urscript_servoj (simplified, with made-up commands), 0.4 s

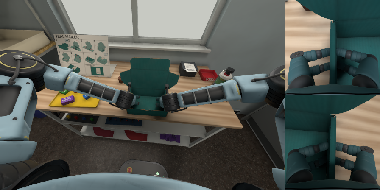R joints 104 28 -126 117 -132 68 9, 497 -109 22, 60 -10 -80, 5 -99 16, 5, tips 19 -14 108, 19 7 108, -19 4 106, -19 -19 108. L joints 103 32 -126 120 -135 70 12, 492 129 25, 61 11 -79, 2 -99 -12, 4, tips 19 13 106, 19 -7 104, -19 -5 104, -19 15 107. Torso joints 605. Base. Head 6 50. Camera 124 7 521, 64 6 -77, 10 -100 0
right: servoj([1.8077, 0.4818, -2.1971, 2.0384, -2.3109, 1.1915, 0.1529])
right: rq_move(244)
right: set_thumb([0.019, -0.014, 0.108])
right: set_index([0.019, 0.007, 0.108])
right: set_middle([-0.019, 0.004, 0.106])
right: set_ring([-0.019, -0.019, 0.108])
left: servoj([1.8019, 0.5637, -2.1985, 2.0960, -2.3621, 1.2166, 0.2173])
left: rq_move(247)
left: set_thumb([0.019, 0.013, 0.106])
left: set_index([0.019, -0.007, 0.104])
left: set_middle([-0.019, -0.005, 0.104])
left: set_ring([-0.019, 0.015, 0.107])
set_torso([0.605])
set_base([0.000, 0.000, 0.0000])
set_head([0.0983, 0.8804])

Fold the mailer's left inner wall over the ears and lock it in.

right: servoj([1.7896, 0.4519, -2.2059, 2.0188, -2.3420, 1.2175, 0.1869])
right: rq_move(255)
right: set_thumb([0.019, -0.010, 0.106])
right: set_index([0.019, 0.002, 0.105])
right: set_middle([-0.019, 0.003, 0.105])
right: set_ring([-0.019, -0.017, 0.107])
left: servoj([1.7715, 0.5229, -2.2093, 2.0543, -2.3789, 1.2315, 0.2317])
left: rq_move(255)
left: set_thumb([0.019, 0.006, 0.101])
left: set_index([0.019, 0.003, 0.097])
left: set_middle([-0.019, 0.003, 0.097])
left: set_ring([-0.019, 0.007, 0.102])
set_torso([0.604])
set_base([0.000, 0.000, 0.0001])
